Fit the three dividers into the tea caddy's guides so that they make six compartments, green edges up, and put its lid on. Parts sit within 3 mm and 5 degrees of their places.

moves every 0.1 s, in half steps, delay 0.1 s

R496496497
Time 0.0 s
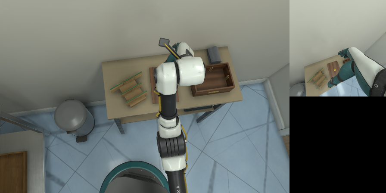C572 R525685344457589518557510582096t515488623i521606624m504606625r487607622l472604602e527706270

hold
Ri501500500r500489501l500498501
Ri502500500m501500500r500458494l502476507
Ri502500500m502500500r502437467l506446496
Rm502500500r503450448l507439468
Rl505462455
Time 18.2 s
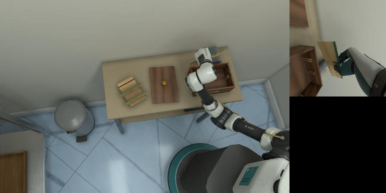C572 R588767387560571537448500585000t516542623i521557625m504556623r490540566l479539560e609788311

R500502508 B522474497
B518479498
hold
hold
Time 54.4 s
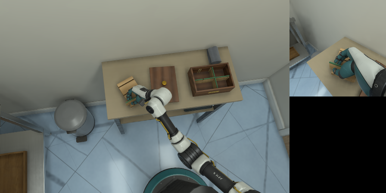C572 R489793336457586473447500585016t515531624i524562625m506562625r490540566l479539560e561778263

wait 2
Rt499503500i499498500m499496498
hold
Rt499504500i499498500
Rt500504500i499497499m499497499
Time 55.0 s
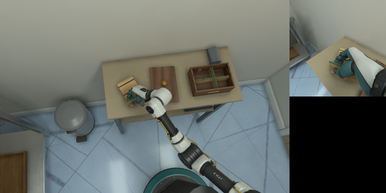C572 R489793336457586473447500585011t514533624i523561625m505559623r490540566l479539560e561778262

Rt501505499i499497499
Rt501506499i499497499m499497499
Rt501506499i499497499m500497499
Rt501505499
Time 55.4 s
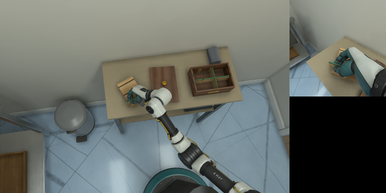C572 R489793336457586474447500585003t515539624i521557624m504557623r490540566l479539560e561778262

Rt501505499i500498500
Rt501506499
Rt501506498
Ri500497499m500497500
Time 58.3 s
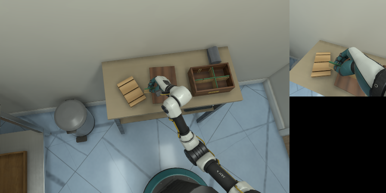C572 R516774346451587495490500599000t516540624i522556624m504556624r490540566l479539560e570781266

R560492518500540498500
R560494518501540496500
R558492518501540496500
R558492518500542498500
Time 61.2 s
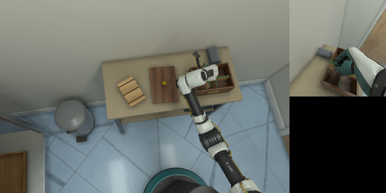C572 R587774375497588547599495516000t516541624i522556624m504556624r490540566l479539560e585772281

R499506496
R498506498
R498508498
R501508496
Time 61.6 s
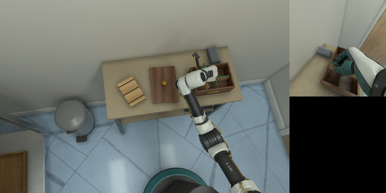C572 R587776375497588547599495516000t516541624i522556624m504556624r490540566l479539560e586773280

R501508496
R501508496
R498508498
R498508498
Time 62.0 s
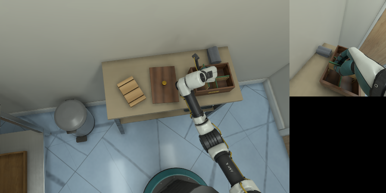C572 R587779375497588547599495516000t516541624i522556624m504556624r490540566l479539560e586774280

R498506498
R501508496
R501508496
R501508496
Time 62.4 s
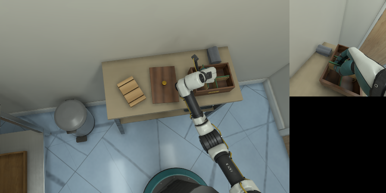C572 R587781375497588547599495516000t516541624i522556624m504556624r490540566l479539560e586775279

R500506498
R499508496
R499508496
R499508496
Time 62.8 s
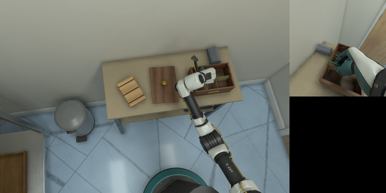C572 R587784375497588547599495516000t516541624i522556624m504556624r490540566l479539560e587776278

R500506498
R500508498
R500508498
R498508498
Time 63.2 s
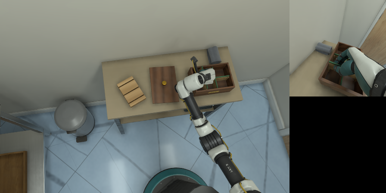C572 R587786375497588547599495516000t516540624i522556624m504556624r490540566l479539560e587777278

R499506496
R499508496
R501508496
R500508498
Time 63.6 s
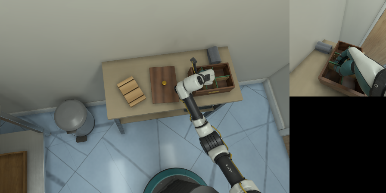C572 R587788375497588547599495516000t516540624i522556624m504556624r490540566l479539560e587778277

R500506498
R500506498
R499508496
R499508496
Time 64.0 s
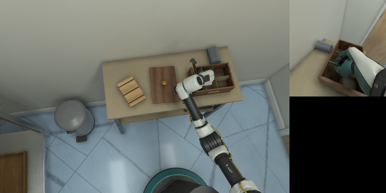C572 R587791375497588547599495516000t516540624i522556624m504556624r490540566l479539560e588778277

R499508496
R500506498
R500504498
R500500498
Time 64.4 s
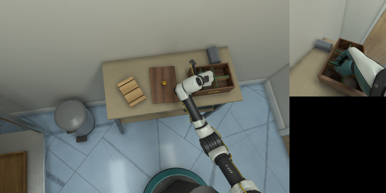C572 R587793375497588547599495516000t516540624i522556624m504556624r490540566l479539560e588779276

R501498496
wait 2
Rt501505499m500497499
Rt500502500i500499500m500499500
Rt500499500i500501500m500501500
Rt500497500i500503500m500504500
Rt500496500i500505500m500505500
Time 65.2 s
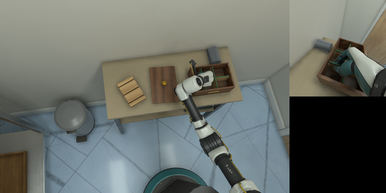C572 R587793375497588547599495516002t516539624i522557625m504557624r490540566l479539560e588779276

Rt500496500m500503500
Rt500495500m501502501
Rt500495500i501501501m501502501
R498484498t499488500i501509501m501510501
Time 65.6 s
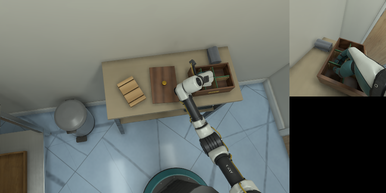C572 R587793375497588547599495516012t516534624i522561625m505561625r490540566l479539560e588779276

R498462498i501509500m501509500
R493436496500498500500i501507500m501507500
R481420492500494500500t500497500
R466430489502486502500
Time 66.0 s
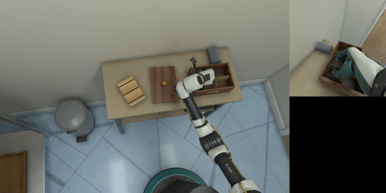C572 R586786375496588547598495517032t515524624i523570625m506570625r490540566l479539560e587777277

R450456486503474505500
R444482484503466507500
R444494484503462507500
R448496485503462507500
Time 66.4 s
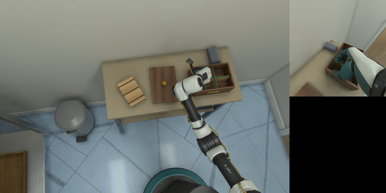C572 R576778372485587546594498535033t515523624i524571626m506570625r490540566l479539560e584777277

R452496486503462507500
R454496486505462507500
R455496489505462507500
R455498489503460507500
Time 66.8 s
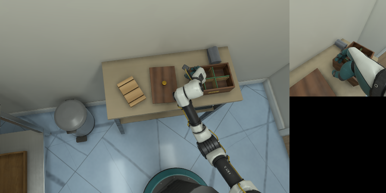C572 R566778370470585542582501558033t515523624i524571626m506571625r490540566l479539560e585781273

R457496489503460507500
R459496490505462507500
R459496490505462507500
R459498490503462507500
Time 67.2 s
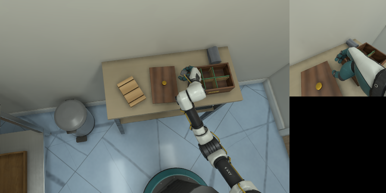C572 R557778368456583534564502577033t515523624i524571626m506571625r490540566l479539560e588784271

R457500489503462507500
R459502492503462507500
R461506492503462507500
R465508493505462507500
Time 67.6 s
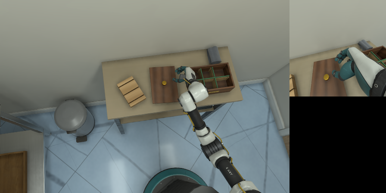C572 R548779367445580522541503591033t515523624i524571626m506571625r490540566l479539560e591786271

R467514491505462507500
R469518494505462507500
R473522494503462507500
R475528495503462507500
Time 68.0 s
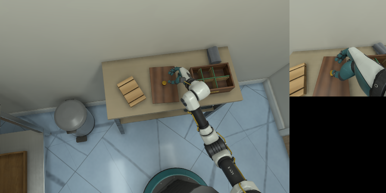C572 R541783365437577509515502599033t515523624i524571626m506571625r490540566l479539560e595786272

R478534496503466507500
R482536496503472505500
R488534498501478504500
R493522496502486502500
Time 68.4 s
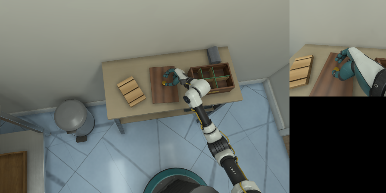C572 R537790364434575495493500600033t515523624i524571626m506571625r490540566l479539560e599786272

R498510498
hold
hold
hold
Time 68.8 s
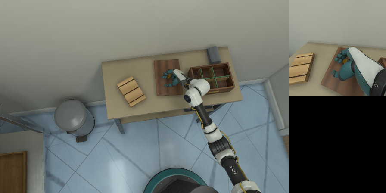C572 R536793364434574493489500599033t515523624i524571626m506571625r490540566l479539560e600786273

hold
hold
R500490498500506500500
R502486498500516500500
